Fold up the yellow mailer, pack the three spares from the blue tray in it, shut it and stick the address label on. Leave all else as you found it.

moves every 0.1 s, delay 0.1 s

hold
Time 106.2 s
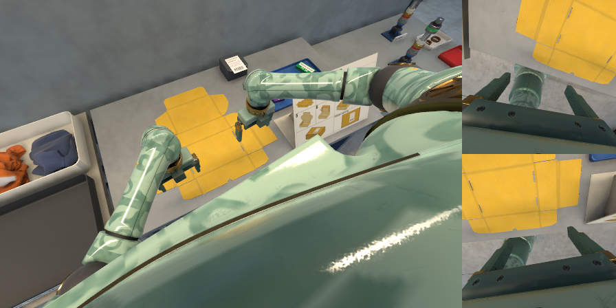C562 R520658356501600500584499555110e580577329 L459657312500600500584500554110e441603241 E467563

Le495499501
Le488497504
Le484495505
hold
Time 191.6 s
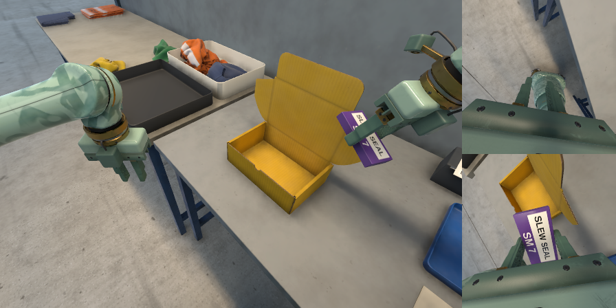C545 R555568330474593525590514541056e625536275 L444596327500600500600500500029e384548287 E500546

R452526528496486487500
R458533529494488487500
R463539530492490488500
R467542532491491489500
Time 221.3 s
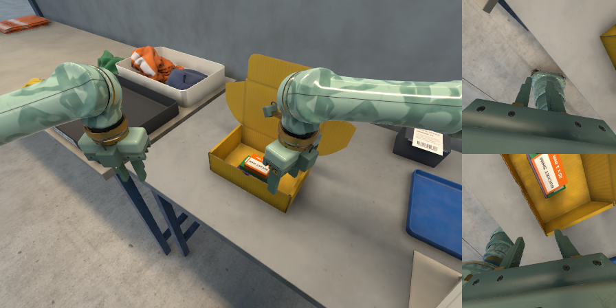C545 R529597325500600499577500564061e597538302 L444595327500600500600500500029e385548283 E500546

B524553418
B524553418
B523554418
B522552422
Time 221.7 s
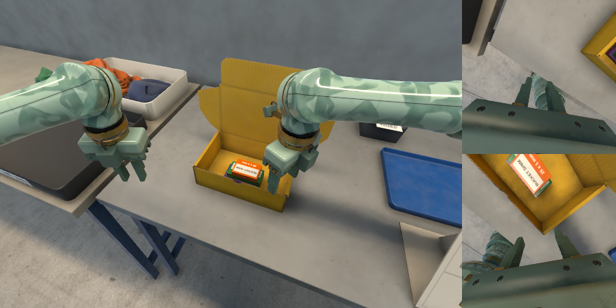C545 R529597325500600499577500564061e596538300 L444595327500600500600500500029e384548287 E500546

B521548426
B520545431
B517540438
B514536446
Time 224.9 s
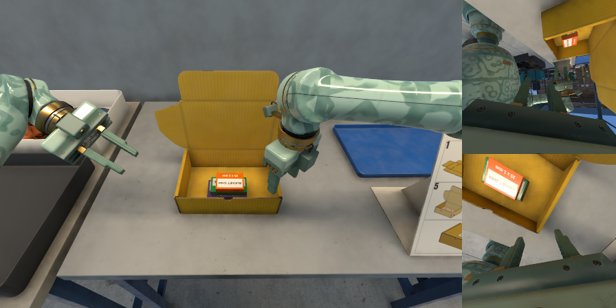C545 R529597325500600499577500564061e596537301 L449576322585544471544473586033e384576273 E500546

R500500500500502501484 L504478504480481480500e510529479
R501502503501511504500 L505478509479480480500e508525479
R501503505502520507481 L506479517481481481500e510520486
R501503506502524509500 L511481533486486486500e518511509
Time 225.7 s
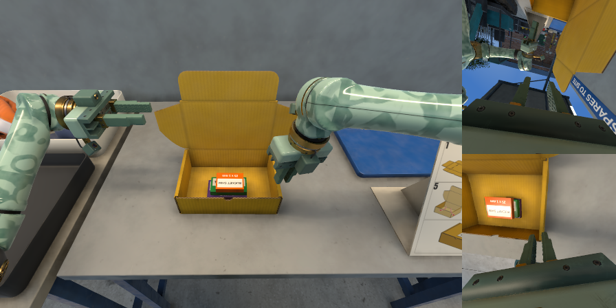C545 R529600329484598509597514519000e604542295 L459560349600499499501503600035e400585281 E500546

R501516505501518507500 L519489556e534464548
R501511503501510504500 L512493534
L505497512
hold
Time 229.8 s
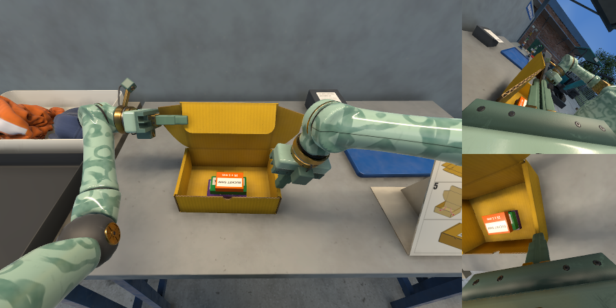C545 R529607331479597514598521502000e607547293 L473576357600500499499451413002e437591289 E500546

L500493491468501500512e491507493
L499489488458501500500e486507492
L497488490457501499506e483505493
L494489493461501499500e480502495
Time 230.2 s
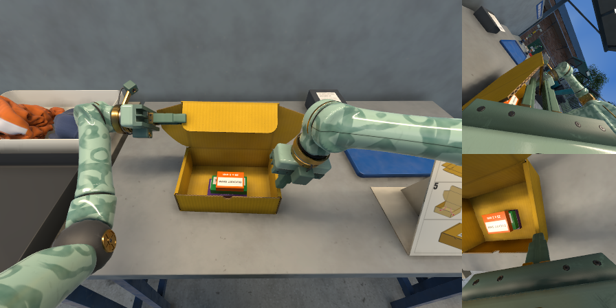C545 R529607331479597514598521502000e607547293 L473573354600501500500424436015e434593287 E500546

L488490495468501499504e478499498
L476491497474501500500e472496499
R502499501500499500510 L464493498482501500507e468492500
R509481504503492501507 L457496497502501501500e469489501
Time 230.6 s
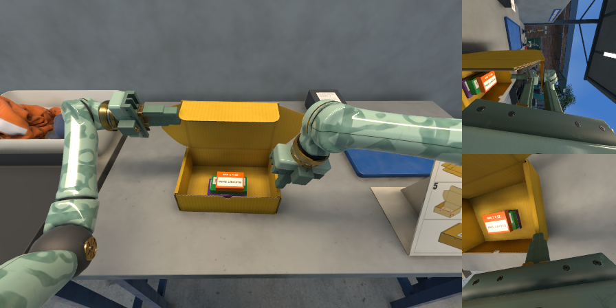C545 R529607330479597514598521502000e607547293 L466569352600500499500402482027e421592285 E500546

R517462509507483502500 L456498496521502503500e473486503
R519459513510475504500 L469500498529506507500e481480510
R517468515512470505510 L482502502530510512503
R515476517513468505500 L493503506528512515500e486469518
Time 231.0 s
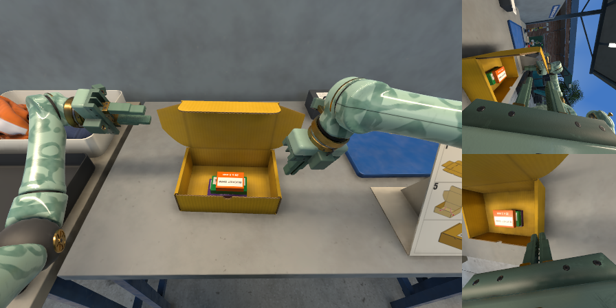C545 R535595334472594517594523525004e613543289 L451569351600505495503408461027e414587287 E500546

R515477517513467505514 L497502508527512517500e484467516
R515477516513467505500 L499502508526512517500e487468514
R515476515513467506505 L500502509526512518500e490469512
R515476515513467506500 L500503510526512518500e494473511
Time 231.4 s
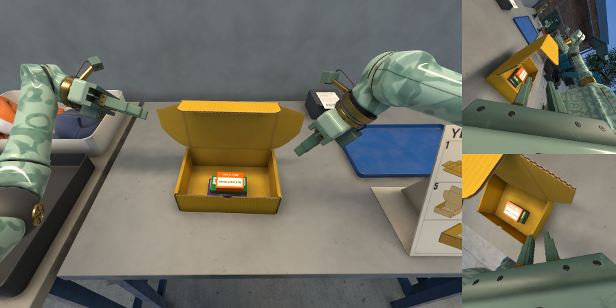C545 R541585341457589517570521568019e618544283 L449570354594532485512432427030e408574294 E500546

R515477515513467505505 L500502511526511518500e499479509
R515477516514467505500 L500502511526511518500e502484508
R513478519513468505503 L500501511526512519500e503486507
R504486533510475504500 L500501512525512519500e502489505
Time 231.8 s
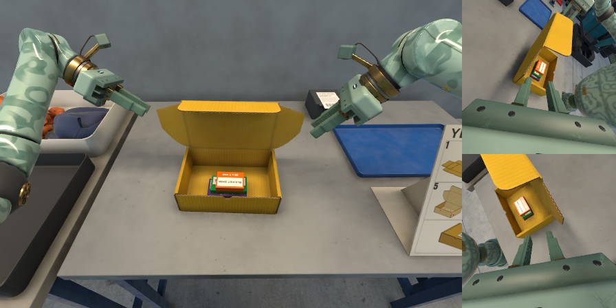C545 R548574348442581507523508597032e616545285 L449571360577563489509472404030e407563299 E500546

R495494545507483502500 L499501512524511517500e504494504
R493499533504491501500 L499501508516507510500e503499502
R496500512 L499500502e502501501
hold
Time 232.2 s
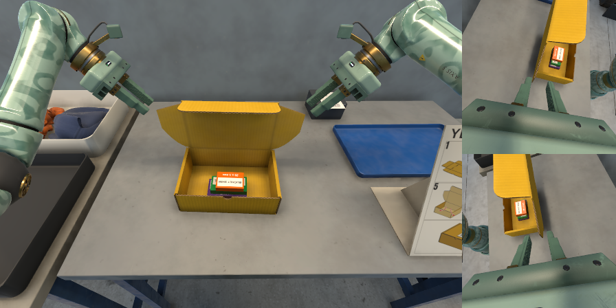C545 R548572362438578500500501600032e605545295 L449572363562578499499500400030e408562299 E500546

L501498498500500500500
L500500500
hold
R499500500
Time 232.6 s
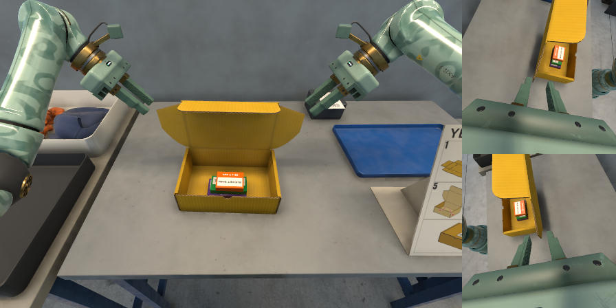C545 R547572362438578501501500600032e604545295 L449572364562579500499501400030e408562300 E500546

R499499499
hold
hold
hold
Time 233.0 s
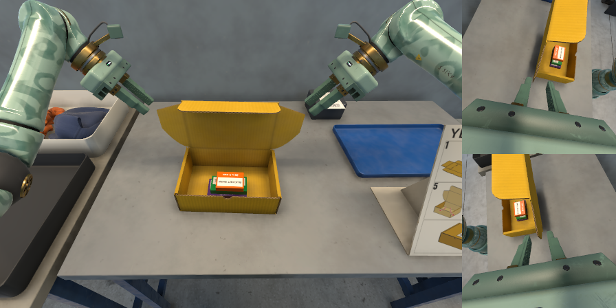C545 R547572362438578501501500600032e604545295 L449572364562578500499500400030e408562300 E500546

R501500497501502500500 L502499502500501501500
R501501495502503499500 L506501505501503501500
R494511496 L513511504
R484521499501501500494 L519521501501501500496
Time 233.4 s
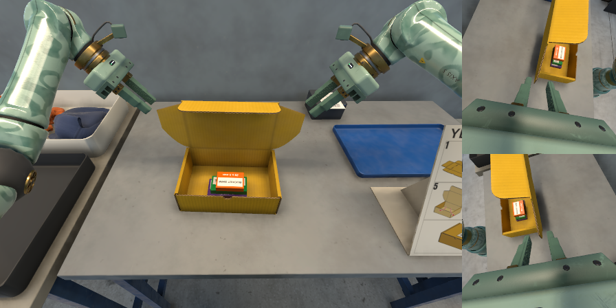C545 R546574361439579504504498600032e606546294 L451573365561579498496501400030e411562301 E500546

R481523500 L518523499
R485517500500500500493 L514518499500500500493
R492510500 L509510499
R496505499500502500493 L504504498500499500493
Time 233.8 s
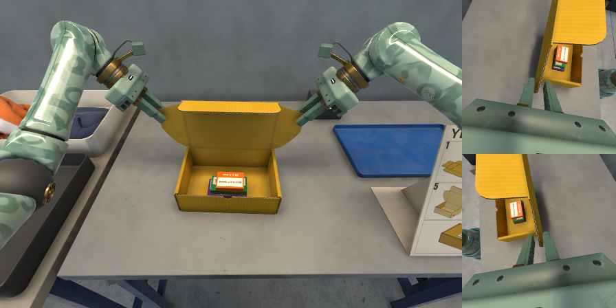C545 R540581361439579504504498600019e604550295 L457581365561579498496501400020e415567300 E500546

R498501496500508500500 L501501496500492500500
R499500493500516500496 L500500493500484500496
R498499489499526500500 L501499489499474501500e486527481
R496499486498534499497 L503499486498466502497e486528478
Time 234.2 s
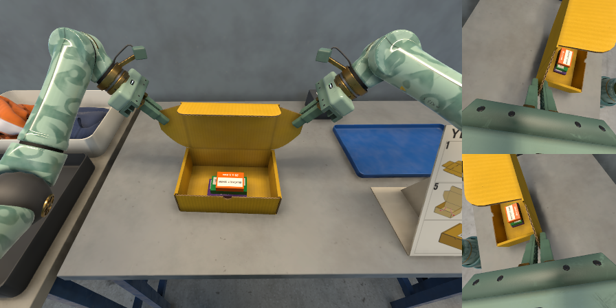C545 R540582359442579517527499596007e610551290 L458582363560580512518501402008e411574295 E500546

R493499484499539499500 L506499484499461501500e487527476
R491500483500542499500 L508500483500457501500e489522478
R487501483500543499500 L511501482500457502500e495516485
R486502484501543499497 L513502483501458502497e501509493
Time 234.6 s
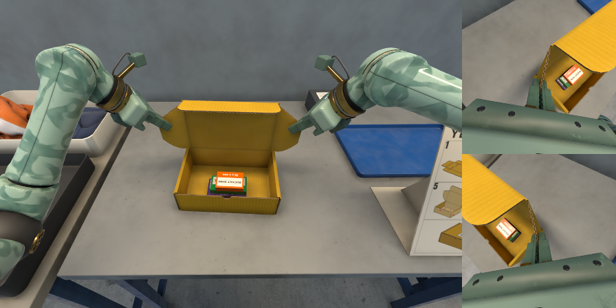C545 R536582353462581546576498565003e615547286 L461582356541580543570502429003e407584287 E500546

R485503486503542500500 L514503485502459500500e508507498
R484505487504538501500 L514505485504462499500e515508501
R485507487507534503504 L514507485506466497504e520513499
R487509487509528504500 L512510486509472496500
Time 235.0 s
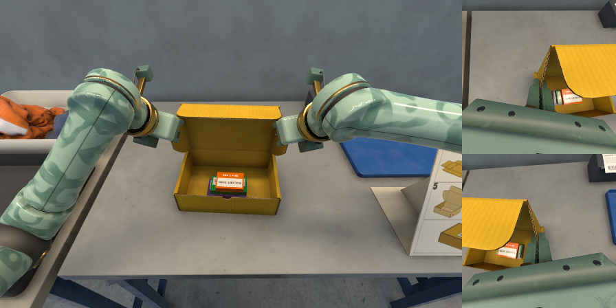C545 R531583347490577563598497519003e608545293 L466583350515577563596503473003e410587286 E500546

R490512487512521504500 L509512487512479496500
R493514487514515503500 L506514487514486496500
R496516488516508502500 L503516487516493497500
R498516489518503501500 L500517488517498499500
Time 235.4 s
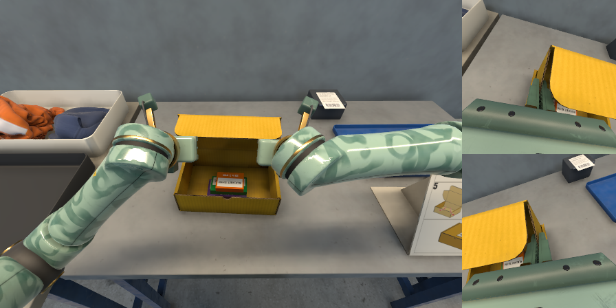C545 R527588341507559580600501490003e595551300 L469587344501559581600497501003e413596278 E500546

R499517490518500500500 L499518490517500500500e469500480
R499516490517500500511e496533492 L499517491516500500500e473498483
R499510493510499499500e499522493 L500511494510501501500e486499489
R500505495502498499512 Le495500496
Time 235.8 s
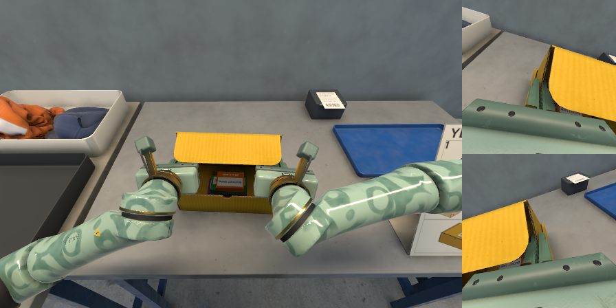C545 R527594337507539592600503492003e593563298 L469593340501539592600497500003e403596270 E500546

R500504492492499499500
R500509488485501500500
R499512485481501501500e500499500
R500511485480501501500e500496501
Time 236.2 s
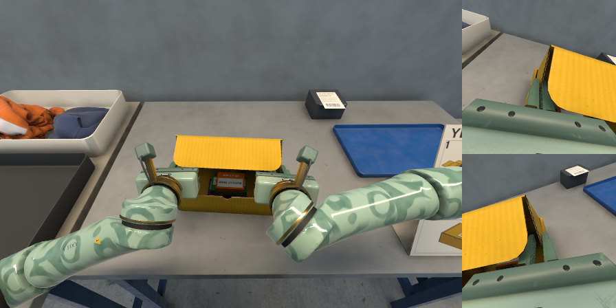C545 R527596334507550586600501491015e594564297 L469593339502539592600497499003e402596270 E500546

R500510485481501500500e499495502
R501509486482500499500
R506505492484490495500
R513501499486479490503
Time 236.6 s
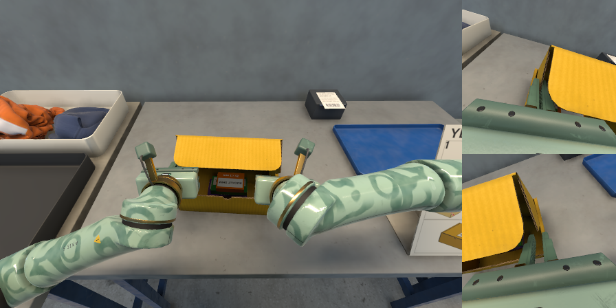C545 R527600328506573568600497495015e596561297 L469593340502539592600497499003e403596270 E500546

R517498503488472488500 L500501501500499500500
R518496504489471488504
R517495504490470487500
R516492506493470488508
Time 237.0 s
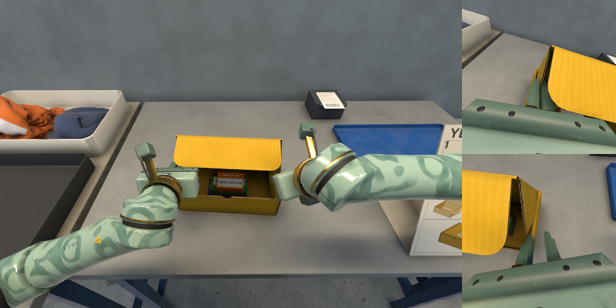C545 R534599329494584555591482537022e609554290 L469593340502539592600497500003e402596270 E500546

R515489509496469489500
R514486512499468490513
R511482513499467494500
R507480513497468498519
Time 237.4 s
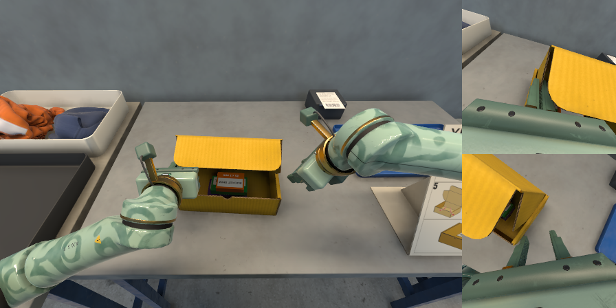C545 R540595333484587547567475570043e616550285 L469593340502539592600497500003e402596270 E500546

R500478512492471505500
R494477510487474511519
R489477507482478516500
R486477505479481518519
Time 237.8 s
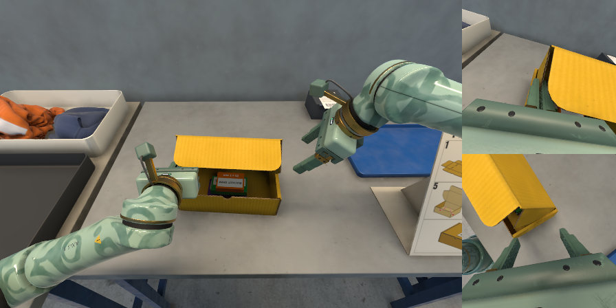C545 R539584338456588519533496594081e618546283 L469593340502539592600497500003e402596270 E500546

R482476504478482518500
R477477503480483517505
R461485502485488513500
R446496501491493508500
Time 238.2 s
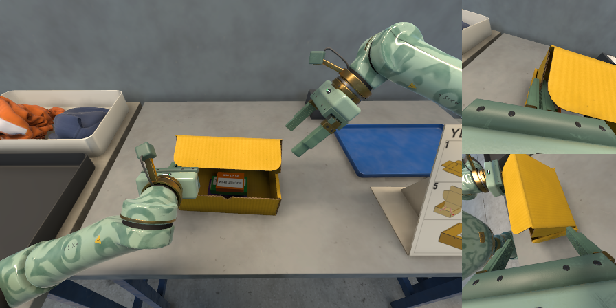C545 R531576339437577486510526596105e611546290 L469593340502539592600497500003e402596270 E500546

R437505499496497503500
R441508499
R462506499
R485502499
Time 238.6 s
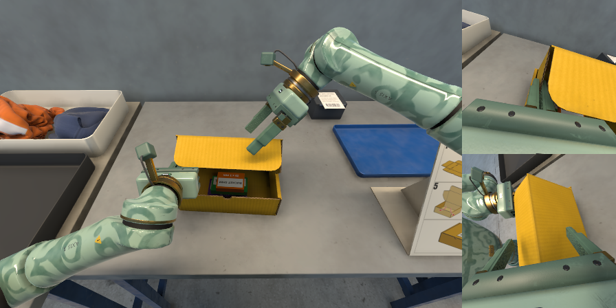C545 R507577339435573478504532595105e595548301 L469593340502539592600497500003e402596270 E500546

hold
hold
hold
hold
R500506499499501501492 L499501500500500500490
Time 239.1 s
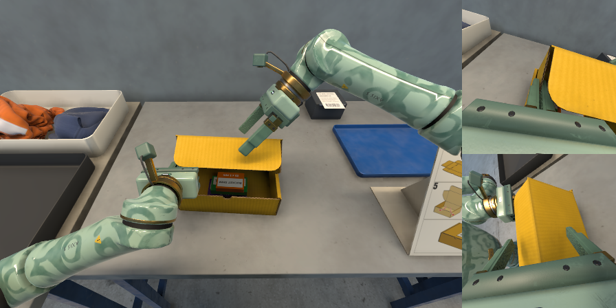C545 R505578339435573479504531595105e593549302 L469593340502539592600497500003e402596270 E500546

R500511498499502501487
R500512497502501500500
R500508497505500500500 L500500500499499500512
R500504498 L500500501499501501500
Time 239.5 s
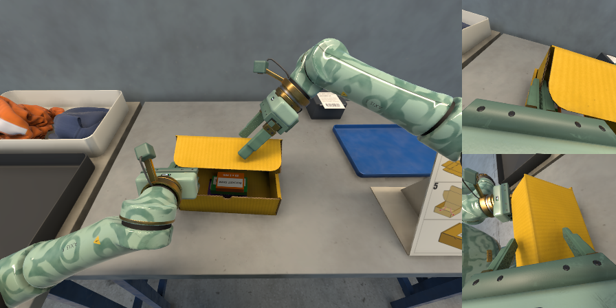C545 R505581339434573480506531595092e594551301 L469594340502539592600497499003e402596270 E500546

L500500499498502501500
L499503494493501501500
L499508489486500501500
L499510486482499501500
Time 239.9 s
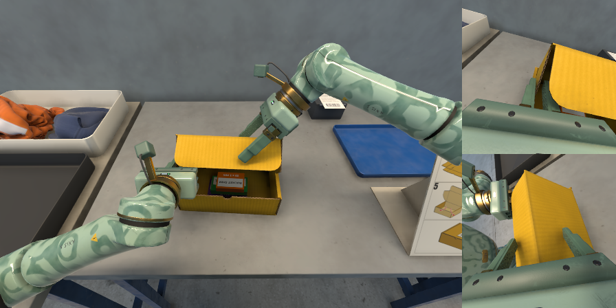C545 R505582338434573482505528596092e595552300 L469595338503545589600498498015e403597270 E500546

L499510484481498501500e521512499
L499510484481498502500
L498509486482500503503
L493506492485510507500
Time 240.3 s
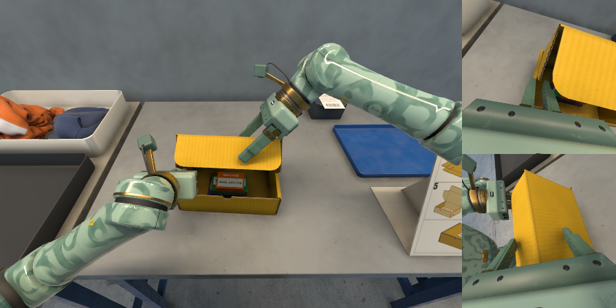C545 R505582338434573482505528596092e595552300 L468599332500568574600500500016e413602269 E500546

L487501500488522511500
L482497505489528513500
R500502499502500499497 L480497505489530513504
R500509494510500499500 L479495506491530513500
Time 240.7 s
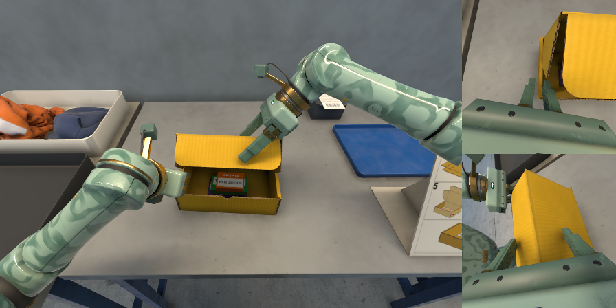C545 R505582338434573482505528596092e595552300 L463600332508580559594513469021e402594273 E500546

R500516488517500499493 L476494508493531513509
R500518487519500499500 L472491511497532511500e476483497
R500516490517500499500 L467488514500533509510e478487491
R499515492516500499500 L464487516503533508500e480489490
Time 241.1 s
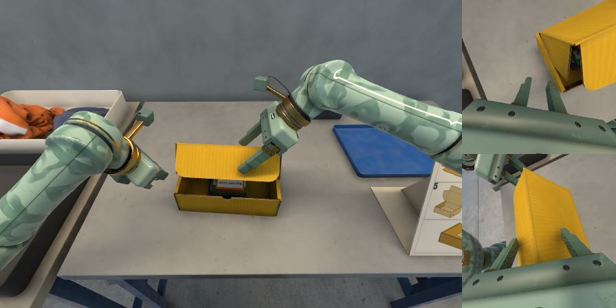C545 R505588335435576500506505600085e601556295 L452597336518587547567524430040e392586272 E500546

R499514494516500499490 L465487516504531507500e483490492
R500511497515500499490 L478492510503520504500
R500508500514500499490 L492496504
R500505503513500499490
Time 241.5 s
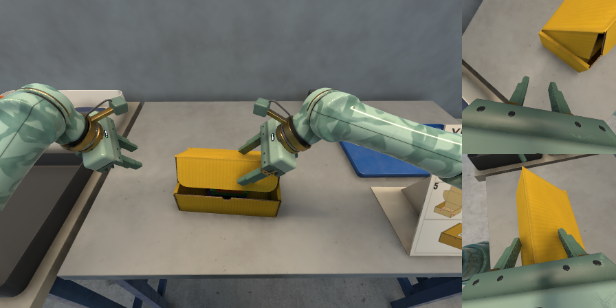C545 R505592333436576515506485599075e604560292 L441593341527587542537531412041e387583270 E500546

R500504504511500500493
R501503504509500500500
R501502504508500499497
R500502503506500499500
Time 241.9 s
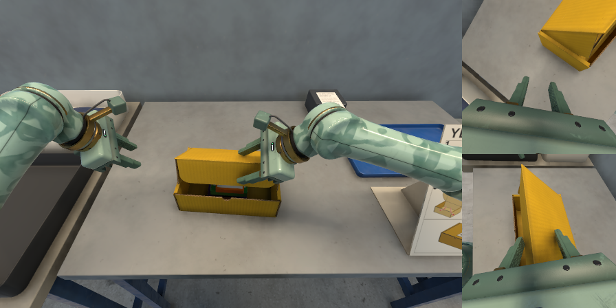C545 R505594334437572528506469595062e605563290 L440593342527587542536531412041e387583270 E500546

R500503501505500499500
R500506498504501500500
R500510496504501500503
R500513495505500500500
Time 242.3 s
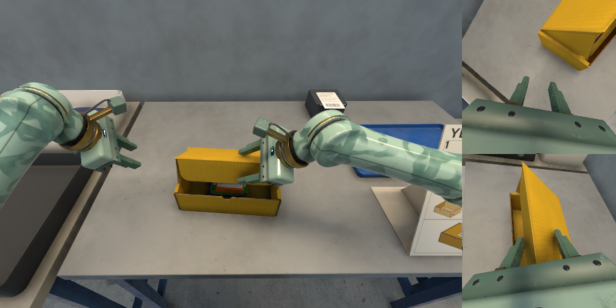C545 R505595335437570534506461592060e606564289 L441593342527587542537531412041e387583270 E500546

R500513494504500499506
R500509494495500500500
R500504495485500500505
R500500495479500501500
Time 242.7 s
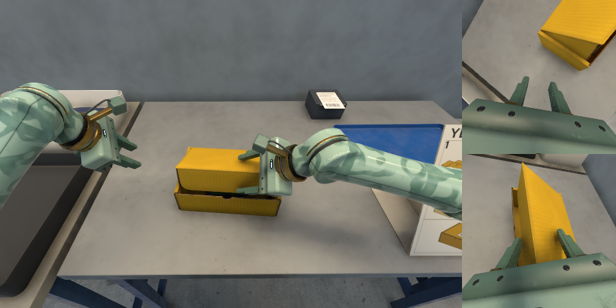C545 R505599332437570534506461592076e606566288 L441593342527587542537531412041e387583270 E500546

R500499494478500501509
R499503489482500501500
R499506486486500500500
R499506489492499500500
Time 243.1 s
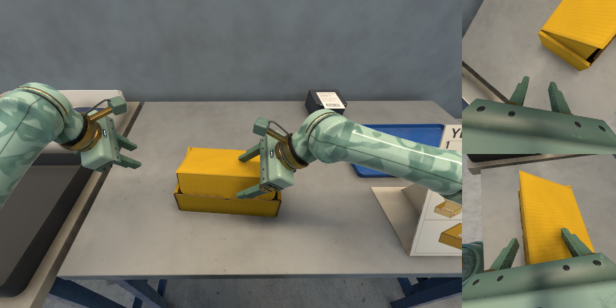C545 R505599329436575516507484599086e605563290 L441593342527587542537531412041e387583270 E500546

hold
R500501498498500500500
hold
hold
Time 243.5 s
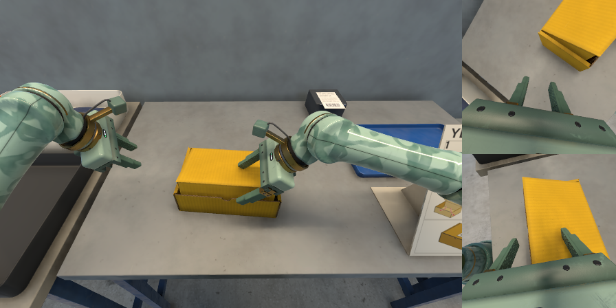C545 R505601327436576511506491599086e605563290 L440593342527587542537531412041e387583270 E500546

R499506495498501500504 L513487510509501503497
R498511491496502500500 L526474520517502507500
R499513492 L533468524520503508500
R500512495 L533468523521503508497
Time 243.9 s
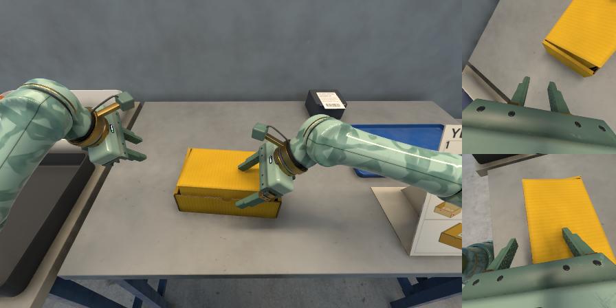C545 R504603325436576510508494600090e605564290 L446588346524582551534543416038e391583275 E500546

R500509497 L532468523521502508500
R500506498 L530469521520502507500e531504519
L520480513513501504500
R501499500499500499487 L507492504
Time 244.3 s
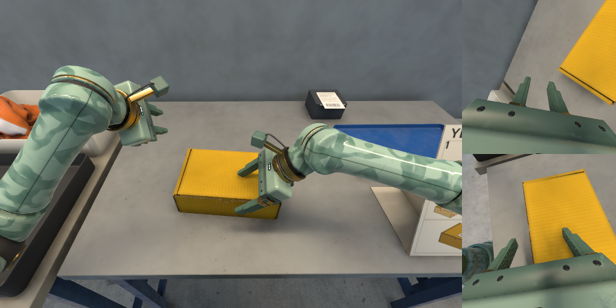C545 R504606324436576510508494600090e605566289 L459574355517567572524568431035e403584284 E500546

R507483506498500495500
R515467516498501491462
R527469530497501484500
R537481540496500478469
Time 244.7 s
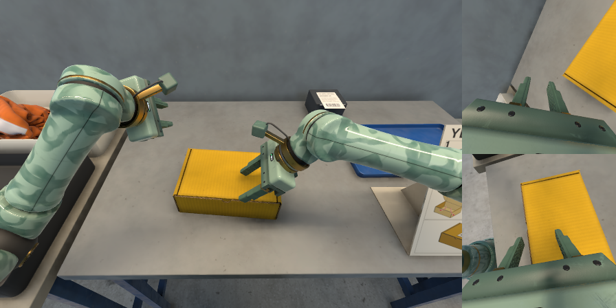C545 R507600327441580508508496600049e605560291 L461572357517564575524572434035e405585285 E500546

R541487545495500476500
R540484545495501477500 L500500500
R526468541497501485500
R510450538499500493500
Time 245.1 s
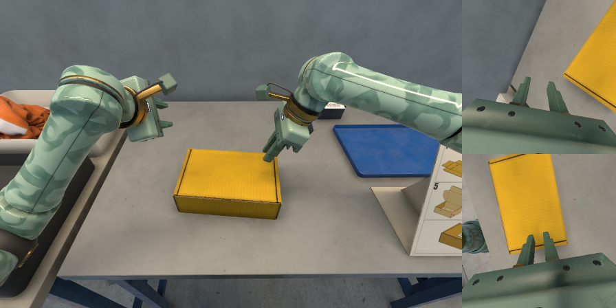C545 R523593345468595502508500600018e598545299 L461573357517564575524572434035e405585285 E500546

R501441536
R499444533
R500464521
hold
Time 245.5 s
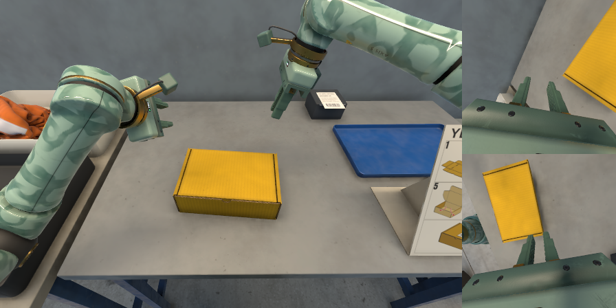C545 R526568361474596501508501600018e584529306 L461573357517564575524572434035e406585285 E500546

hold
R500500499
hold
hold
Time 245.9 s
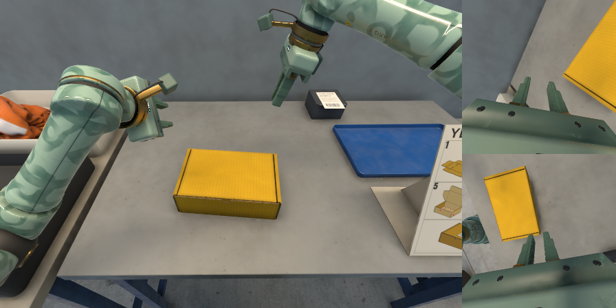C545 R526567362474597501508501600018e583529306 L461573357517564575524572434035e405585285 E500546

hold
L499500499
hold
hold
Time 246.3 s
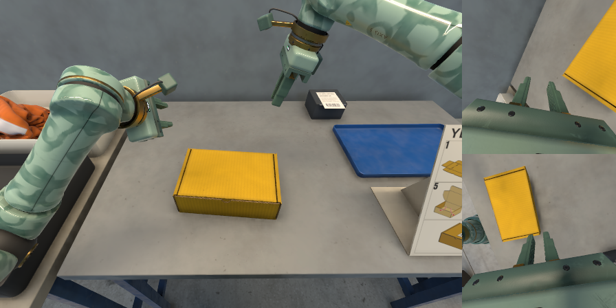C545 R526567362474597501508501600018e583529306 L460573357517564575524572434035e405585285 E500546

hold
hold
B502494497
B504483491
B507470485
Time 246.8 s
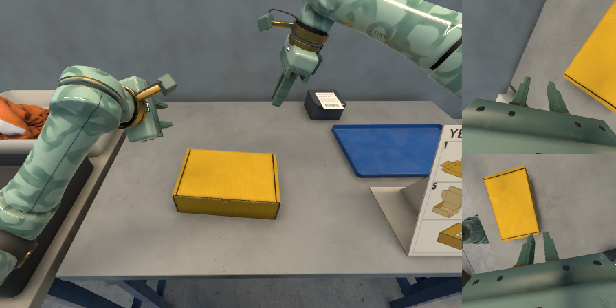C545 R526567362474597501508501600018e585529306 L461573357517563575524572434035e407585285 E500546

B509458480
B512448475
B513442471
B514437469
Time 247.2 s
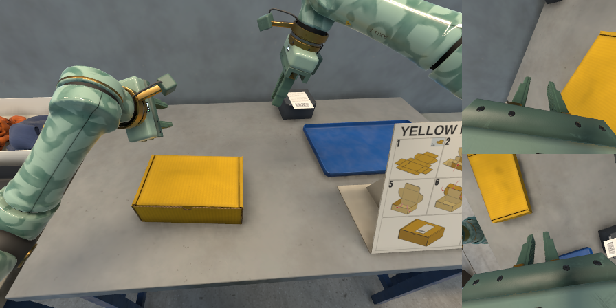C545 R526567362474597501508501600018e584529306 L460573357517564575524572434035e405585285 E500546

B514435468
B514437469
B513439470
B512445474
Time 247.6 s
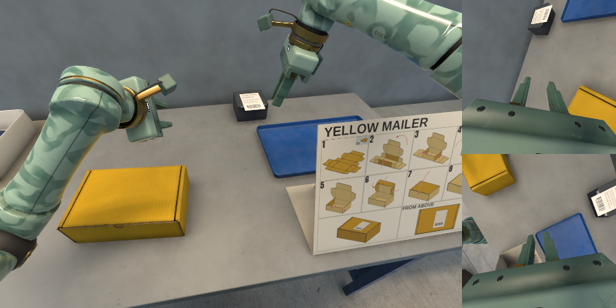C545 R526567362474597501508501600018e579529306 L460573357517564575524572434035e401585283 E500546

B510454478
B508465482
B506478488
B503490495
